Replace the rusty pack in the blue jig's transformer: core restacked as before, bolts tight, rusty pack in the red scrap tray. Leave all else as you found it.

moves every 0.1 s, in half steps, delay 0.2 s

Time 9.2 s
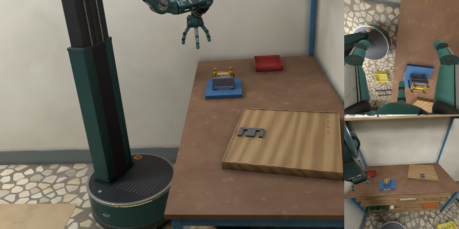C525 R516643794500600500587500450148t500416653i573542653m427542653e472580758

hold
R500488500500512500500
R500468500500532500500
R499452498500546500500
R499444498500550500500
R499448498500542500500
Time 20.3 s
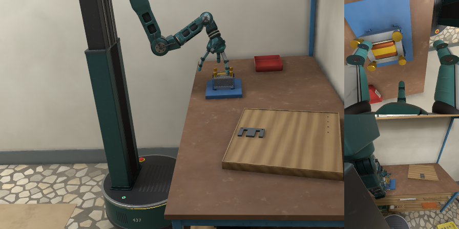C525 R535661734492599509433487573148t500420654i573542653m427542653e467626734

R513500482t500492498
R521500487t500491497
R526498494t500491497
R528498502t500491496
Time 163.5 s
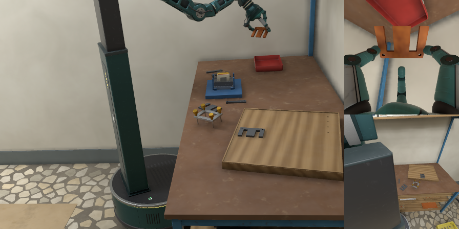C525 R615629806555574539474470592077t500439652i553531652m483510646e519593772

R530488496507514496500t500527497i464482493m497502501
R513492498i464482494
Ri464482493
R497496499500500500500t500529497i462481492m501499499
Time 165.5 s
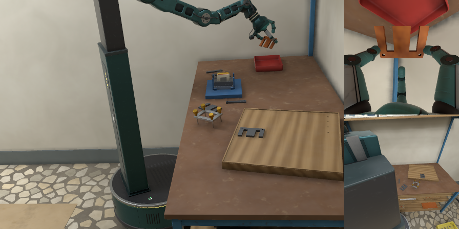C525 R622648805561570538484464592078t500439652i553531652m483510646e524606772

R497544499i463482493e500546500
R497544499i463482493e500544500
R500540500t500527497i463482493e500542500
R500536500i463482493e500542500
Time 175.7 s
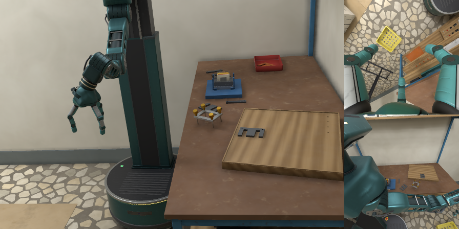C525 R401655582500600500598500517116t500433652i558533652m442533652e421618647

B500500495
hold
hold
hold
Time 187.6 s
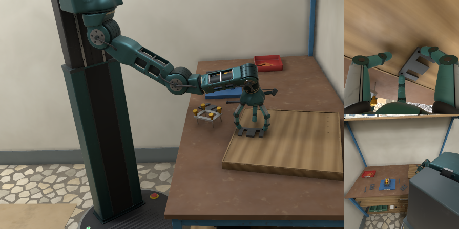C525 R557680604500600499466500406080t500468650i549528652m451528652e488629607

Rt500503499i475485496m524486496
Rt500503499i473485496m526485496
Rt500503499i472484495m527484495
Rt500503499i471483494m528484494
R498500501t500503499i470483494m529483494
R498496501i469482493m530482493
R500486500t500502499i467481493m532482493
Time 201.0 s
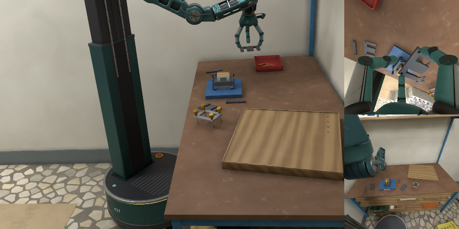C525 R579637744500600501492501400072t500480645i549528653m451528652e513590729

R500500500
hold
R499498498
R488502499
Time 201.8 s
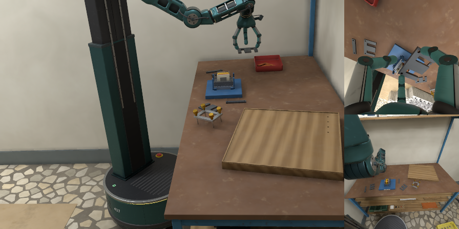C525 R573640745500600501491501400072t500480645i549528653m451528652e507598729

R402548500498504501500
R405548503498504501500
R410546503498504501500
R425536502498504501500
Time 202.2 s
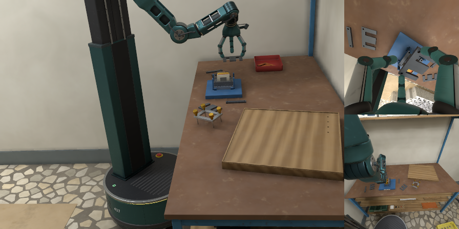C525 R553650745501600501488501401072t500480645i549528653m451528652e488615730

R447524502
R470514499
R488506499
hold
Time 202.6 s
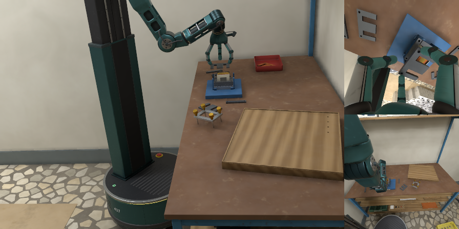C525 R541657745501600500486500401072t500480645i549528653m451528652e476622731

hold
hold
hold
hold
hold
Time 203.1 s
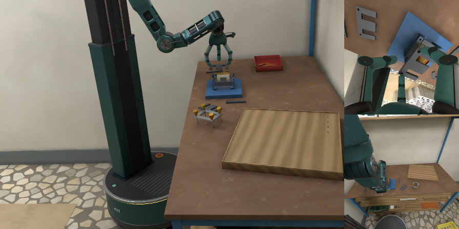C525 R541657745500600500486500401072t500480645i549528653m451528652e476622731

hold
hold
R500498500500502500500
hold
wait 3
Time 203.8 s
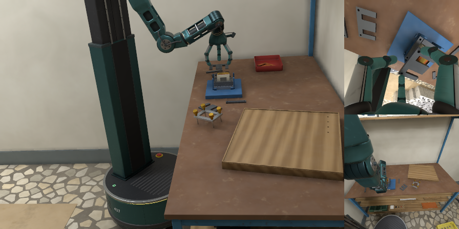C525 R541657745500600501485501401072t500480645i549528653m451528652e476622731

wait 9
R506502517498498501500
R514506533498496501500
R524514553497494499500
R529524562497494499500
R522542554499494498500
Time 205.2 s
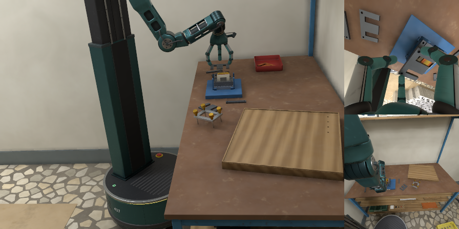C525 R544659752500600500488500401072t500480645i549528653m451528652e478621733

R515554535499496498500
R506550517
R502536504
R497518495
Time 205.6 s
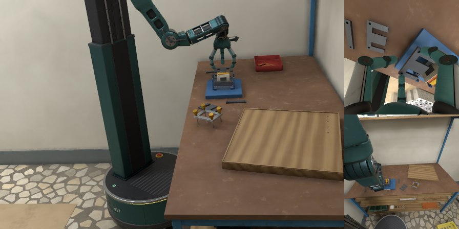C525 R548669760500600499491499400072t500480645i549528653m451528652e480619736

R496506488
R497498486
R498498487
R499498489
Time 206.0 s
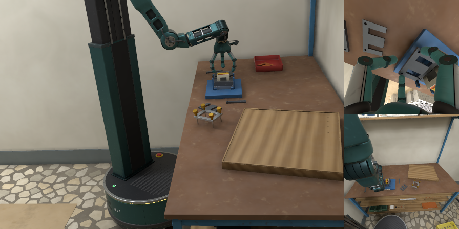C525 R547672758501600499491499400072t500480645i549528653m451528652e479620736

R498498492
R500498496
R499498498
R496498500
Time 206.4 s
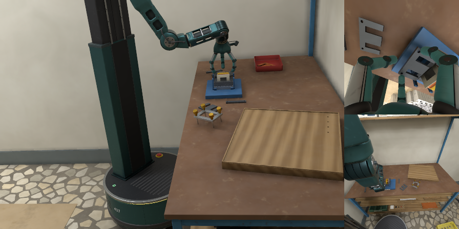C525 R547672757500600499491499400072t500480645i549528653m451528652e479620735

R492498502
R494498501
R497500499
R502500495500506500500
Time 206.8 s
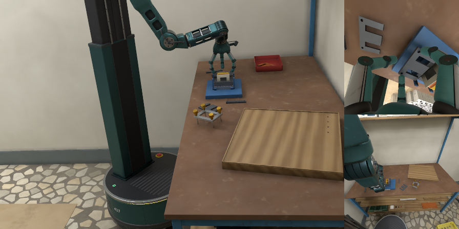C525 R546672757501600499491499400072t500480645i549528653m451528652e478621735

R504500491500512500500
R504500489
R500500491
R500500491
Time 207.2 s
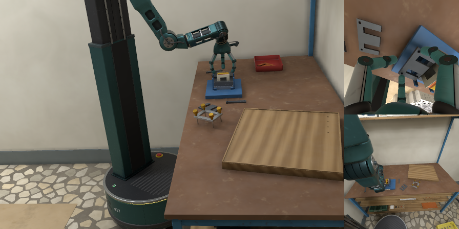C525 R547672755501600500486500401072t500480645i549528653m451528652e478621734

R500498491
hold
hold
R500498500
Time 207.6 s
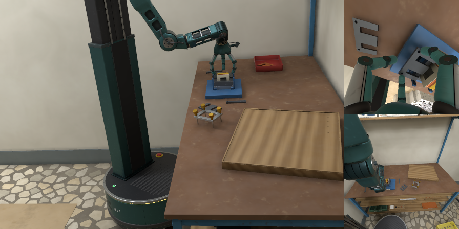C525 R547672754501600500486500401072t500480645i549528653m451528653e478621734

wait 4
R501498497
R499498494
R498498492
R497498490
R498498487
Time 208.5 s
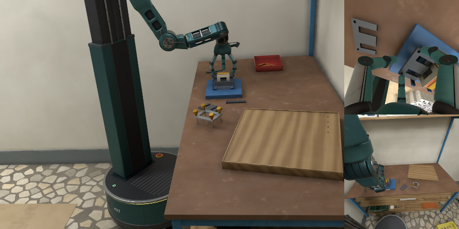C525 R547672753501600499486500401072t500480645i549528653m451528653e478621733

R498498487
R498498487
R496498488
R497498490
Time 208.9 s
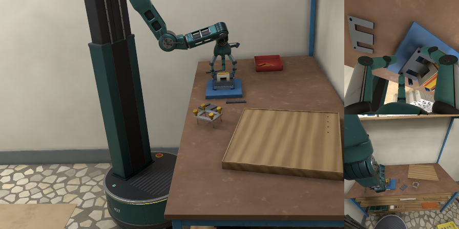C525 R547672750501600500486500401072t500480645i549528653m451528653e478621733

R499498489
R498498487
hold
R500498496
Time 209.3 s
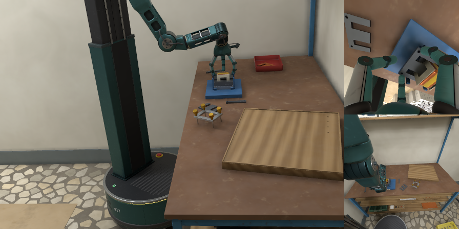C525 R546672748501600500486500401072t500480645i549528653m451528653e477621732

hold
R500498500
hold
hold
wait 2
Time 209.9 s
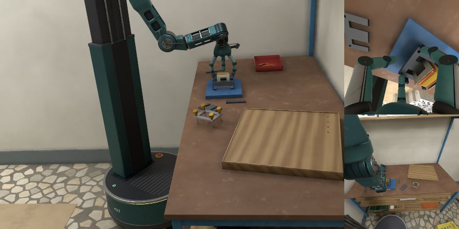C525 R546672747501600499486500401072t500480645i549528653m451528653e477621731

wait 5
Rt500496503i465480491m534480491
Rt500473507i506503500m494503500
Ri509505500m491505500
Rt500473504i512507499m488507499
Rt500479500i506504499m491505499
Rt500485500i499499500m501500500
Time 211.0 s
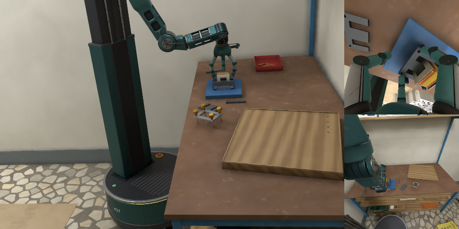C525 R546672747501600499486499401095t500456652i554531653m447531653e477621732

Ri495497500m505497500
Rm506497500
Ri497498500m504498500
hold
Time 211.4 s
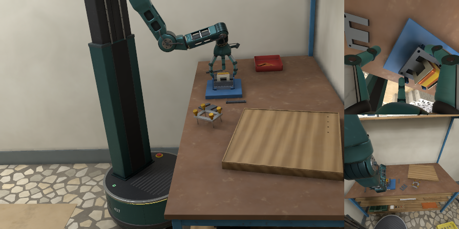C525 R546672747501600499486499401109t500439653i555532652m445532652e477621732

hold
R500480500t500495500i505503500m495503500
R499462507
R496468540500496500500
R490490574500492500500
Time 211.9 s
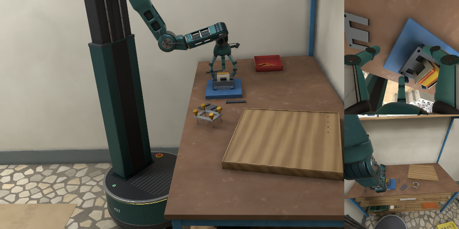C525 R546669747501600499486499401111t500436653i555532652m445532652e478621732

R489508593500490500500
R487518598501490502500
R487522598501490502500
R487522598500488500500
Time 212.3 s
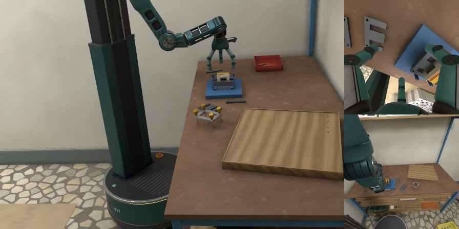C525 R544668763501600499491499400117t500433653i558533652m442533652e478621738

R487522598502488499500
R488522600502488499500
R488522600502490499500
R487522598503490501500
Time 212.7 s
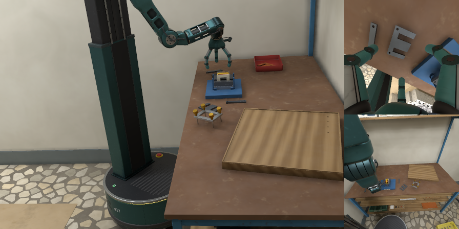C525 R541673784500600499500499400117t500433653i558533652m442533652e479619747

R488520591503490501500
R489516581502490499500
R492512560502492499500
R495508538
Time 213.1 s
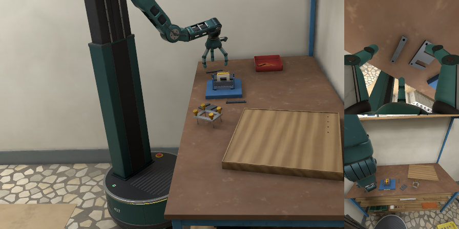C525 R539678805500600499507499400117t500433653i558533652m442533652e483614757

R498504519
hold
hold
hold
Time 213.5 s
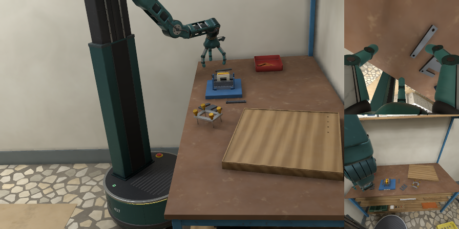C525 R538679812500600500510500400117t500433653i558533652m442533652e485612760

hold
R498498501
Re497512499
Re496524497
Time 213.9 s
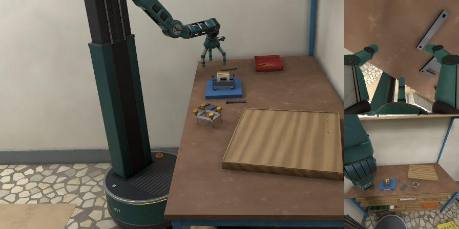C525 R538679812500600500510500400117t500433653i558533652m442533652e485612760

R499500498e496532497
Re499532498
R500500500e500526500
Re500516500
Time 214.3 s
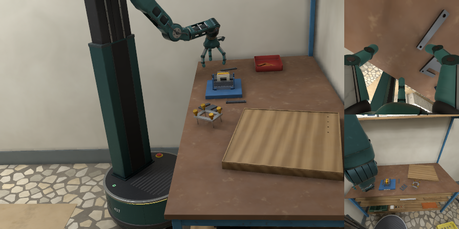C525 R538679812500600500510500400117t500433653i558533652m442533652e484618759

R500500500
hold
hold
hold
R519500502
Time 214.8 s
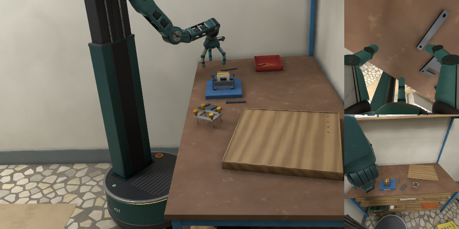C525 R538679812500600500510500400117t500433653i558533652m442533652e484620759

R538500504500502500500
R553500507500504500500
R557502507
R547500505502498499500
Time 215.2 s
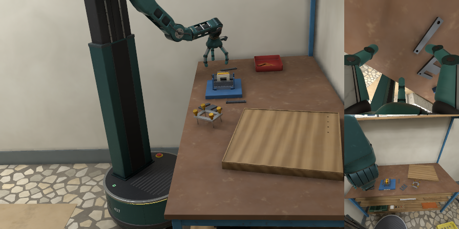C525 R545679813500600500509500400117t500433653i558533652m442533652e490615762

R530500503501492497500
R516498501
hold
R500500500
